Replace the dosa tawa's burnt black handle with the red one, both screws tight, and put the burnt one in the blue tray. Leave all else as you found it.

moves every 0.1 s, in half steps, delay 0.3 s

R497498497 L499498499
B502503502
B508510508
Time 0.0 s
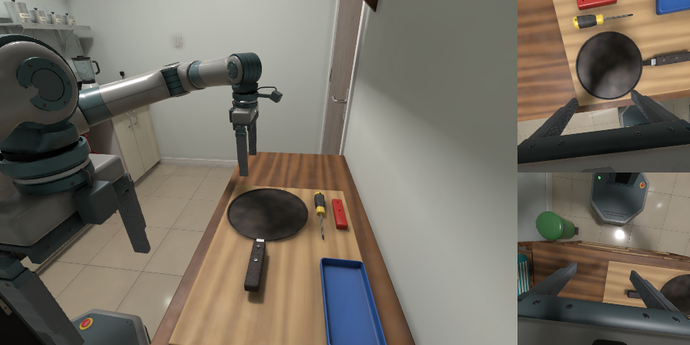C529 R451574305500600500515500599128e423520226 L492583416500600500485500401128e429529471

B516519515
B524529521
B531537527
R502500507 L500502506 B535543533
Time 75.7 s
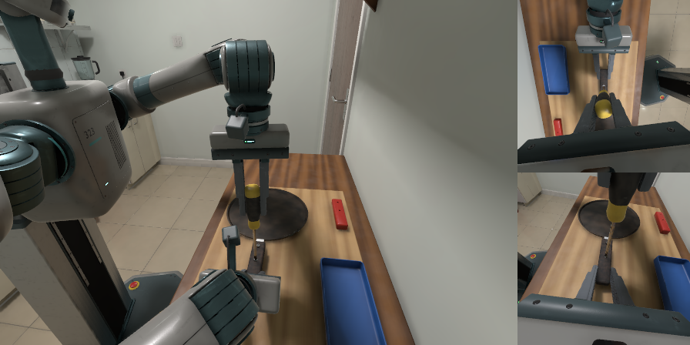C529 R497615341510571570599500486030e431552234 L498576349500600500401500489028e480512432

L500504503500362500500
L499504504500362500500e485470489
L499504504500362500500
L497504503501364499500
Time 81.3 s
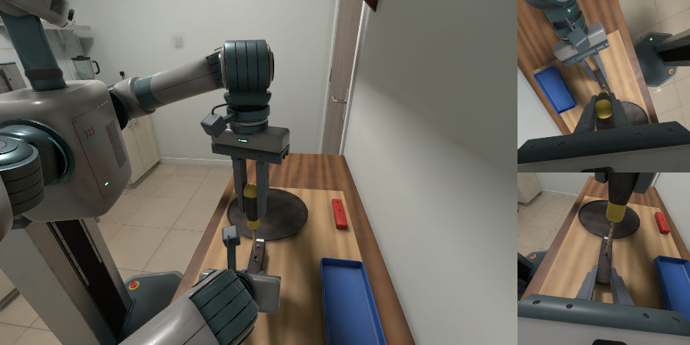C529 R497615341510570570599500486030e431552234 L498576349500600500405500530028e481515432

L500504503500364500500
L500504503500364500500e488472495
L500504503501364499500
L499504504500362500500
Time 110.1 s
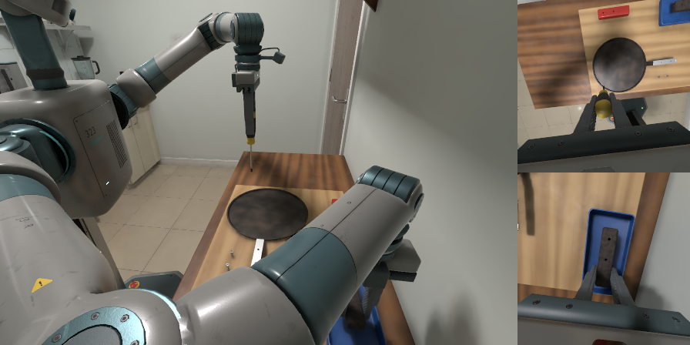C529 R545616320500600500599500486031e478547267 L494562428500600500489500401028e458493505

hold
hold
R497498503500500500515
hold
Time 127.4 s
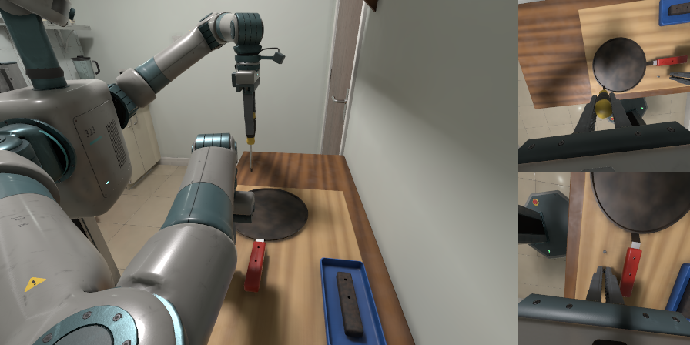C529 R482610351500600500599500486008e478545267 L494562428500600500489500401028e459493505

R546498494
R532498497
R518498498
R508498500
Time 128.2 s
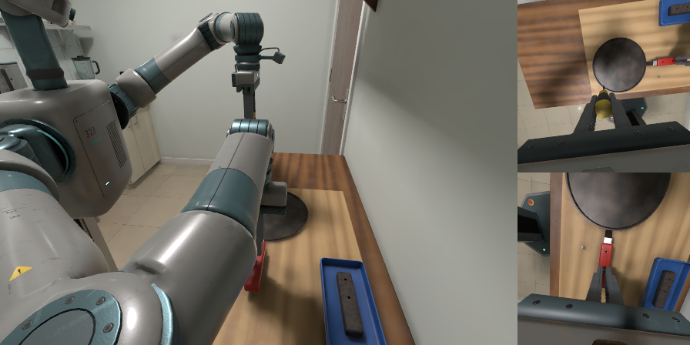C529 R498605349500600500599500486008e478542267 L494562428500600500489500401028e458493505

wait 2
R497500500
R497504500
R497508503
R497510503
R497510503
R497510500
R497510500
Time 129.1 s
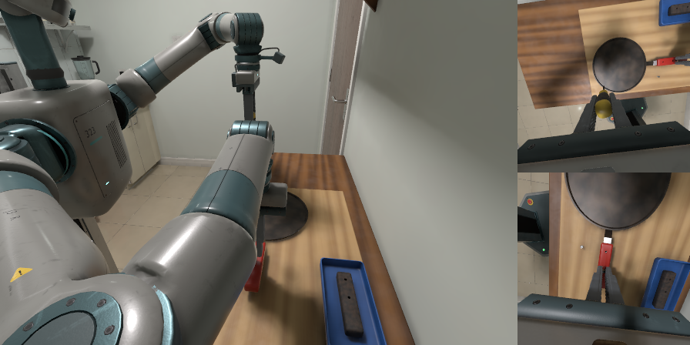C529 R498606349500600500599500486008e478542267 L494562428500600500489500401028e458493505

R499510501
R499510501
R499510501
R497510500
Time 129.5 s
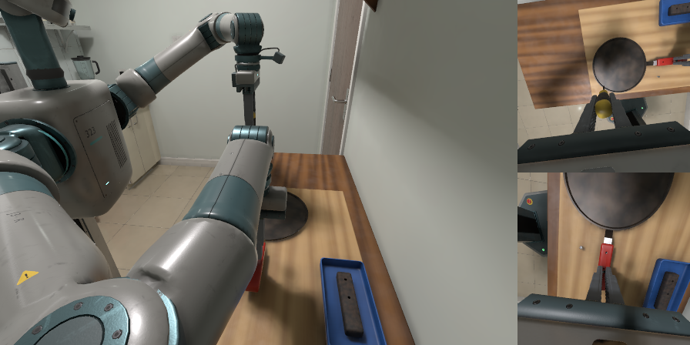C529 R498608349500600500599500486008e478544267 L494562428500600500489500401028e458493505

R497512500
hold
R499504501
hold
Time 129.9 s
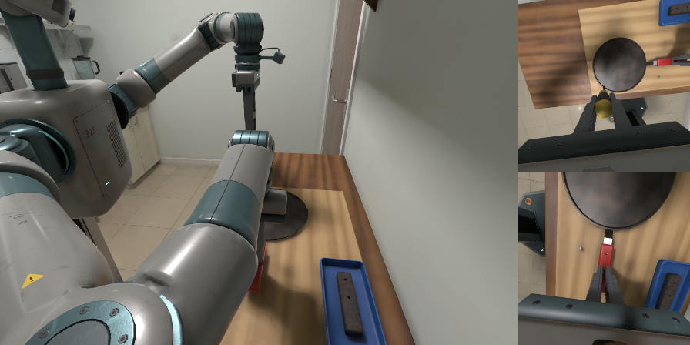C529 R498610349500600500599500486008e478545267 L494562428500600500489500401028e458493505

R499498501
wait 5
R499498501499500499524
hold
hold
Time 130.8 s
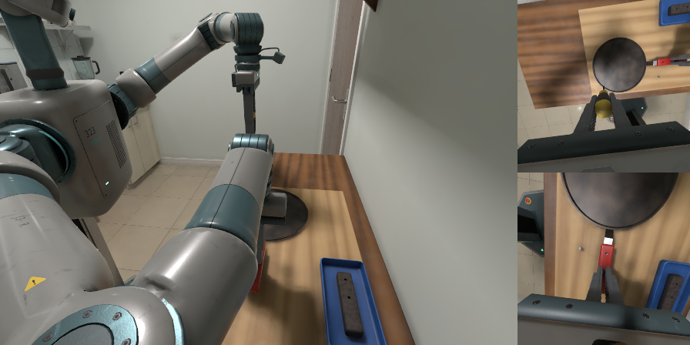C529 R498612349500600500599500486008e478546267 L494562428500600500489500401028e458493505

hold
R494484503
R489460506
R473452521
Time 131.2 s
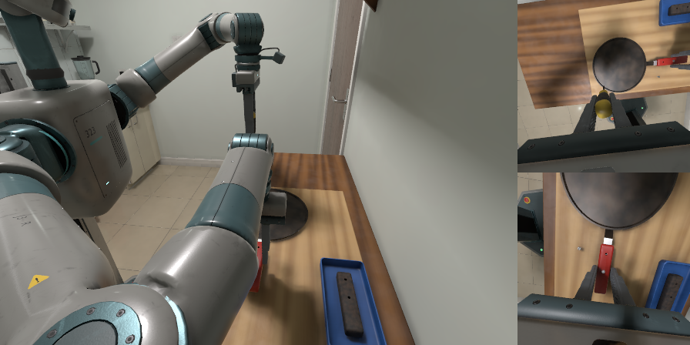C529 R498612349500600499599500486032e479546267 L494562428500600500489500401028e458493505

R445466542
R428486559500500500500
R423502560
R439514550
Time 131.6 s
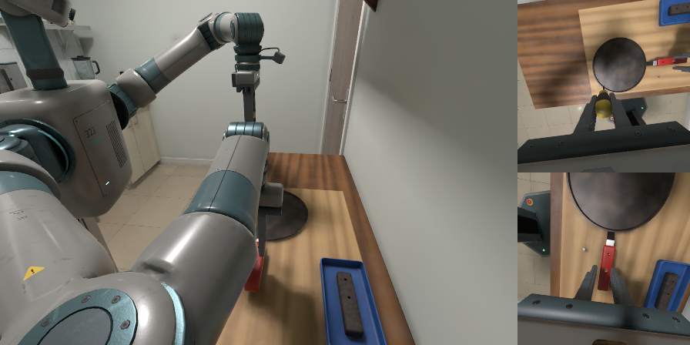C529 R495606351500600500599500486032e479543268 L494562428500600500489500401028e458493505

R460532529
R481538512
R492536503e501518501
R496522502e500510500
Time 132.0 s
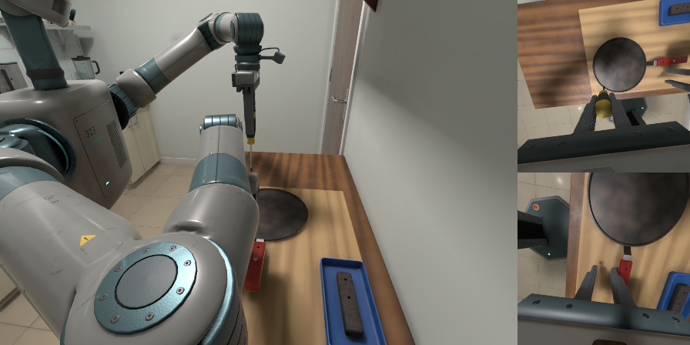C529 R483607361501600499599499486032e485543276 L494562429500600500489500401028e458493505

R499510501
hold
hold
hold
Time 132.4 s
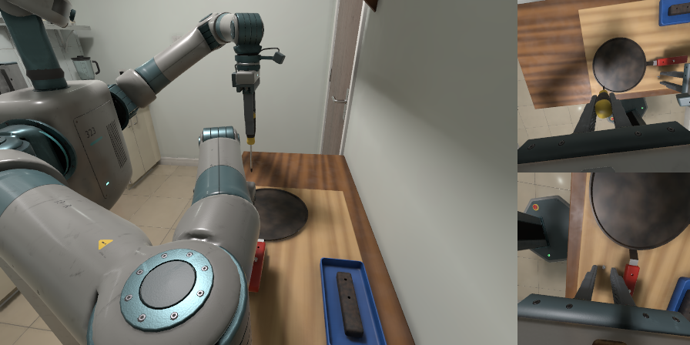C529 R482613362500600500599500486032e486546278 L494562428500600500489500401028e458493505

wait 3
R497514500500500500490
R497530500
R497536500
R500530500
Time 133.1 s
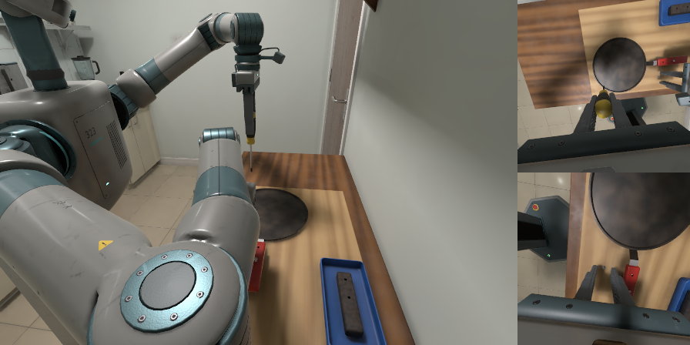C529 R482613362500600500599500486030e486546278 L494562428500600500489500401028e458494505

hold
R499506501
hold
hold
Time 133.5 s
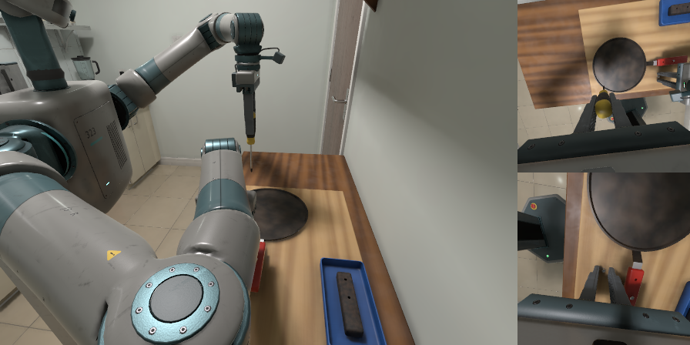C529 R482619362500600500599500486022e486550278 L494562428500600500489500401028e458494505

hold
hold
hold
R497498500500500500478
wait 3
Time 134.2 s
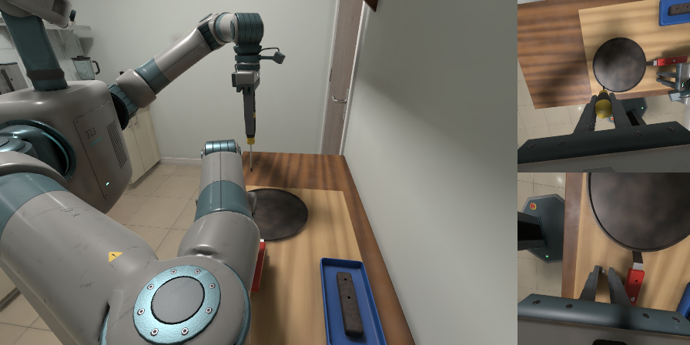C529 R482620362500600500599500486022e486551278 L494562428500600500489500401028e458494505

R499484499
R499460499
R508434500
R523422499
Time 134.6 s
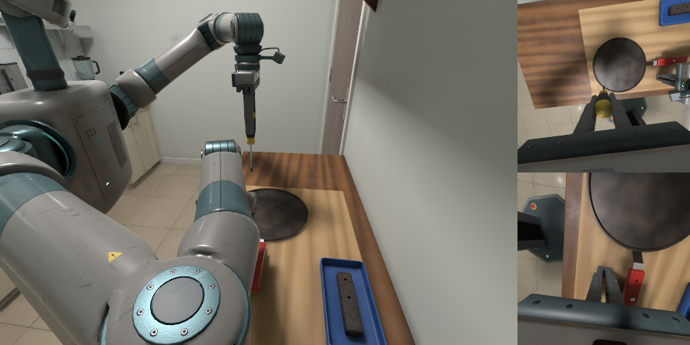C529 R482619362500600500599500486008e486551278 L494562428500600500489500401028e458494505

R542432495
R559458492e495472493
R565482491
R559496492
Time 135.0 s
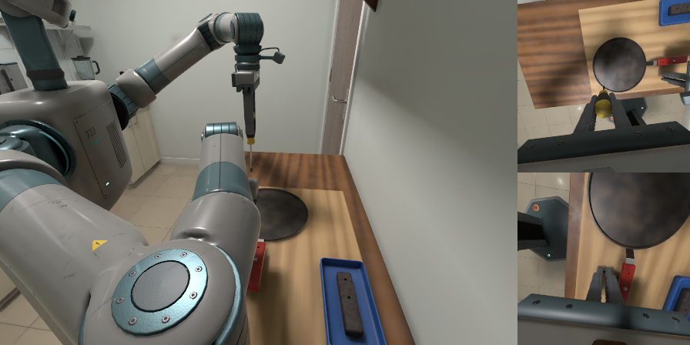C529 R485609361500600500599500486008e486545277 L494562428500600500489500401028e458494505

R546498494
R534498496
R518498498
R508498500
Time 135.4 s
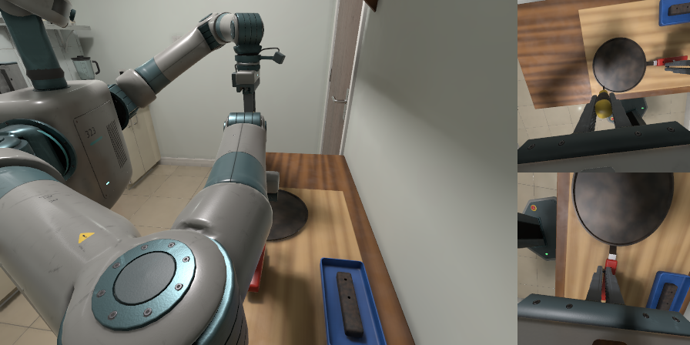C529 R496605360499600500599501486008e485542276 L494562428500600500489500401028e458493505

hold
hold
hold
hold
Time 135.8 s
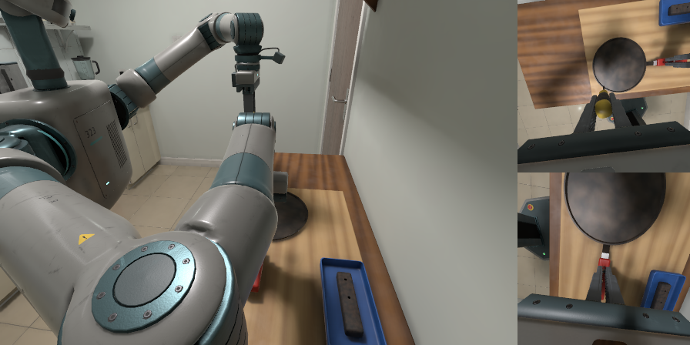C529 R499605359500600500599500486008e485542276 L494562428500600500489500401028e458493505

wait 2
R497500500
R496506502
R496510502
R497510503
R499510501
R499510501
R499510501
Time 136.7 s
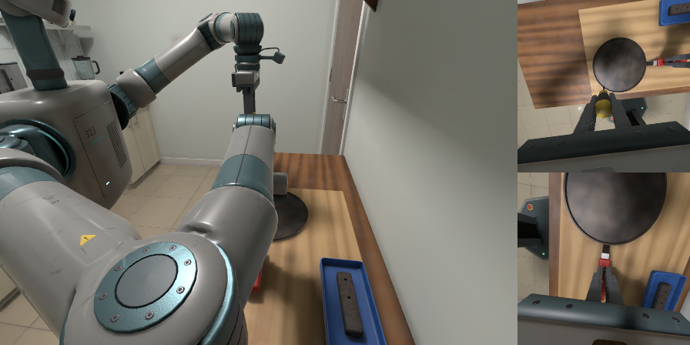C529 R499606359500600500599500486008e485543276 L494562428500600500489500401028e458493505

R499510501
R499510501
R497510500
R497510500
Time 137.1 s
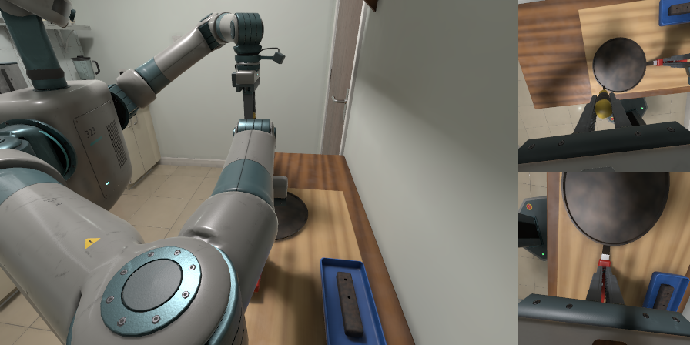C529 R499608360500600500599500486008e485544276 L494562428500600500489500401028e458493505

R497510500
R497508500
hold
hold
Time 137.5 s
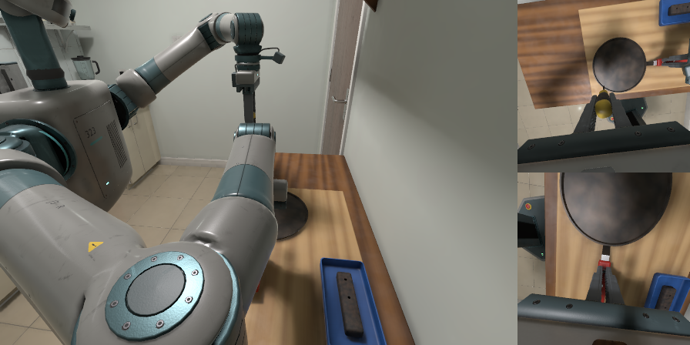C529 R499611360500600500599500486008e485545276 L494562428500600500489500401028e458493505

hold
hold
R499500499
hold
hold
R499498499
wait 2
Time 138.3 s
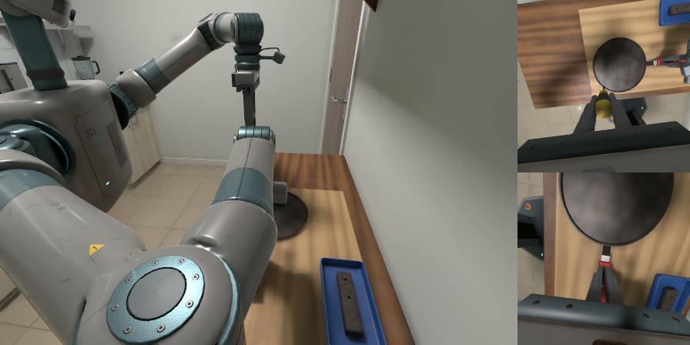C529 R499612360500600500599500486008e485546276 L494562429500600500489500401028e458493505

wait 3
R499498499500500500540
R499498499500500500540
R499498499500500500540
R497498500499500499515
hold
hold
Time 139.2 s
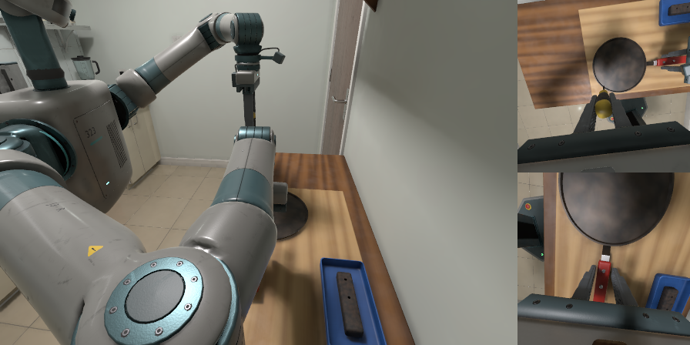C529 R499612359500600500599500486048e485546276 L494562428500600500489500401028e458493505

R497484497
R497460492
R494448468
R488456433
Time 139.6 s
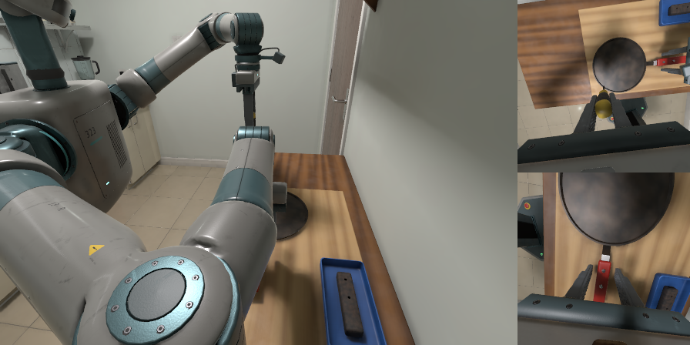C529 R499612359500600499599500486052e485546276 L494562428500600500489500401028e458493505

R484472404503500500500 L499498483
R483486400506500500500 L502498450
R486496420514500499500 L507500415
R492502449527500497500 L511502391500502500500
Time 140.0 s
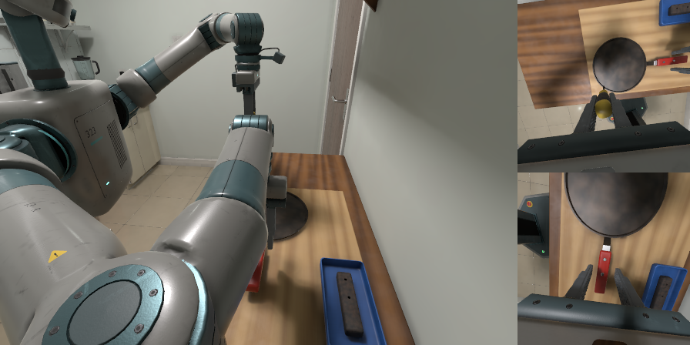C529 R498604352501600500599499486052e482542271 L494562429500600500489500401028e458493505

R495504473535500497500 L513502379e545492389
R497506486541500494500 L513502373499502499500e540492382
R495506490541500494500 L513500373e536496381
R495506490542500492500 L511500375e533502378
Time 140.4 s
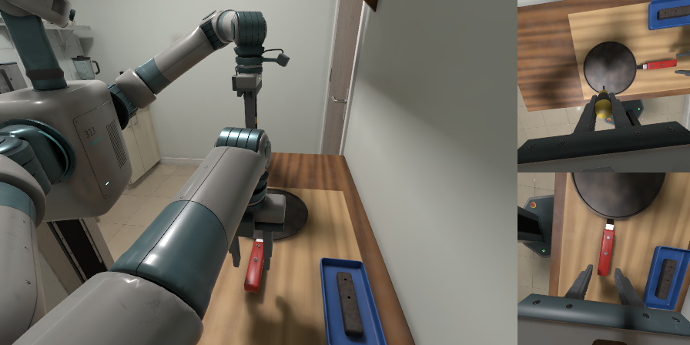C529 R496604339502599511599500486052e467544255 L496563413499600501489501401028e464492495

R495506490542500492500 L511500375499502499500e528506377
R497506489544502494500 L511502375e521510376
R497506489542502495500 L512504381499502499500e517514380
R497504489542500495500 L509508392e511518391
